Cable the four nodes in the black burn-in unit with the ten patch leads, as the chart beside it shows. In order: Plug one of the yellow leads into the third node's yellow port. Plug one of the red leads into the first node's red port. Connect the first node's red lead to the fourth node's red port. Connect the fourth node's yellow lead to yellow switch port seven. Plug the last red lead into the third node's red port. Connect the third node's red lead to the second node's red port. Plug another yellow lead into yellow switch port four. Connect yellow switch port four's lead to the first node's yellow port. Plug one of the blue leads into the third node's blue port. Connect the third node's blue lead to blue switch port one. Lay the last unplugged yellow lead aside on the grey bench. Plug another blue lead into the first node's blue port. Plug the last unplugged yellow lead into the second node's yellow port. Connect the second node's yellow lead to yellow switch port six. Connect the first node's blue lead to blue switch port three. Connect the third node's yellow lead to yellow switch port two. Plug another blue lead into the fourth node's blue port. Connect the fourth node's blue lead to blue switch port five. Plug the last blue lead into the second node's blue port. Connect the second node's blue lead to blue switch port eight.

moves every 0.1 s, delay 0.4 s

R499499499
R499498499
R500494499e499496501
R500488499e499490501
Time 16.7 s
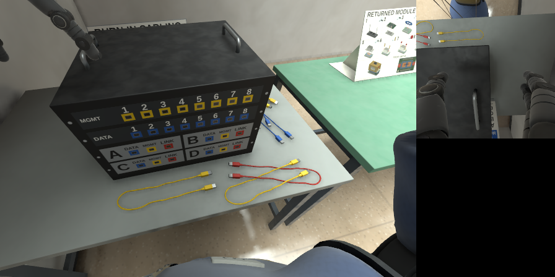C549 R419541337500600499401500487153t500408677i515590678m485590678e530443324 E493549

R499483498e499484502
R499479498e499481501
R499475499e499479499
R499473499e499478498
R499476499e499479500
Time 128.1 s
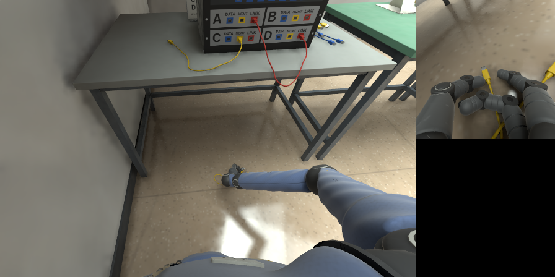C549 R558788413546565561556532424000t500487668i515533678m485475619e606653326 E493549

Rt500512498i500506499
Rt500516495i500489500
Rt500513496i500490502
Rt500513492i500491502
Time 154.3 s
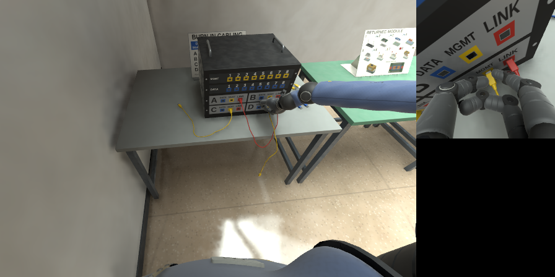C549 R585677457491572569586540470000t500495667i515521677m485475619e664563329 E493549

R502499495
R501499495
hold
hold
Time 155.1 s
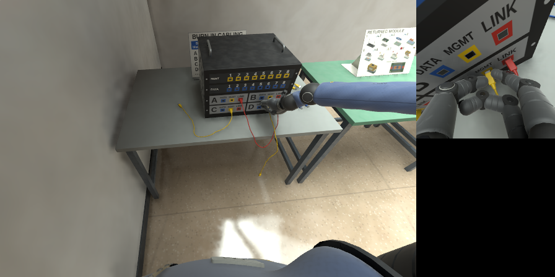C550 R586677455490572569586540470000t500494668i515520677m485475619e665563326 E493549

Rt500499500i500505501
Rt500502501i500500502
Rt500503501i500495502
Ri500491501
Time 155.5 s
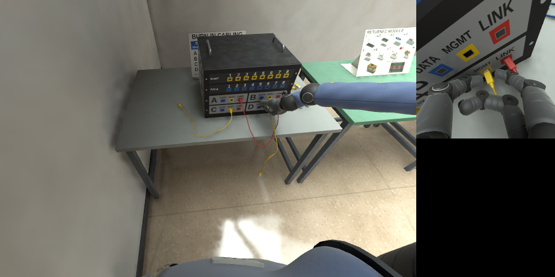C550 R586677455490572569586540470000t500483668i515529677m485475619e665563326 E493549

Ri500492499
Rt500501500i500498499
Ri500502499
hold
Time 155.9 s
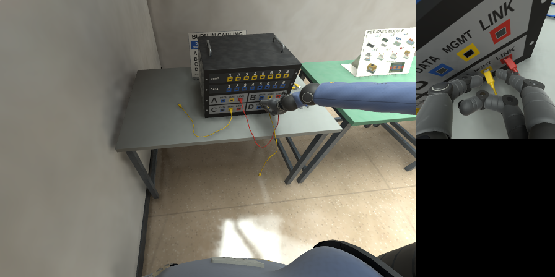C550 R586677455490572569586540470000t500484669i515529679m485475619e665563326 E493549

R499498498501501500500
R499499494504505499500i500501500
R498500490507509497500
R497501488509511496500
R497501489509511497500
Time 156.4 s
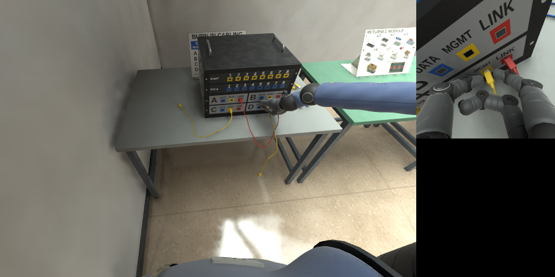C550 R586677455490572569586540470000t500485669i515526678m485475619e665563326 E493549

R498500492505507498500
R499499496502503499500
hold
hold
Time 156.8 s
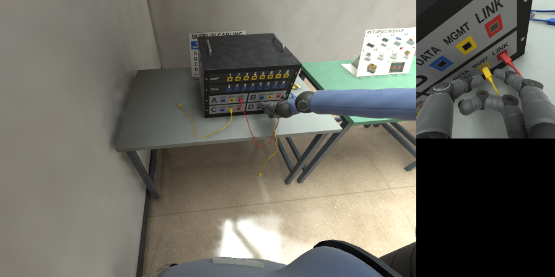C550 R586677452502565576584541463000t500485669i515526678m485475619e665565326 E493549

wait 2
Rt500517496i500484496
Ri500481493
Rt500513497i500482493
Rt500509496i500482492
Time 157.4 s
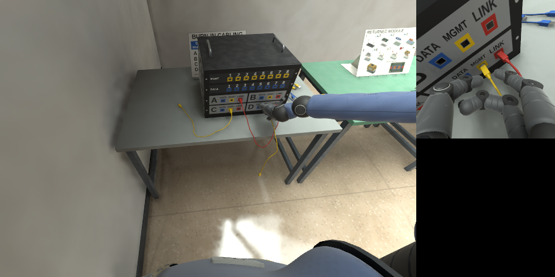C550 R586678450506563578582541461000t500485669i515526678m485475619e664567327 E493549

Rt500512492i500482492
Rt500513492i500482492
R499499501t500511492
Rt500505496i500484492
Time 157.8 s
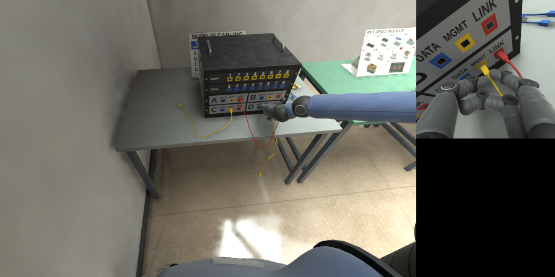C550 R586677450506563578582541461000t500497667i515515675m485475619e664567327 E493549

Rt500501500
Rt500499501
hold
Rt500501499
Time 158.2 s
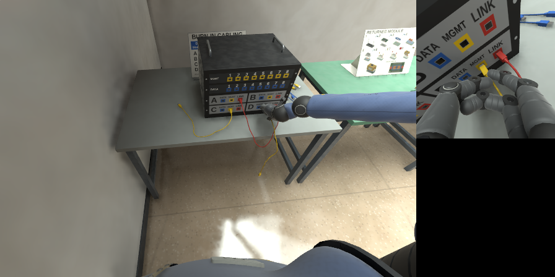C550 R586678450506563578582541460000t500503664i515512674m485475619e664567327 E493549

Rt500489505i500503497
Rt500486503i500508498
Rt500489501i500511500
Rt500489500i500516504
Rt500490502i500511505
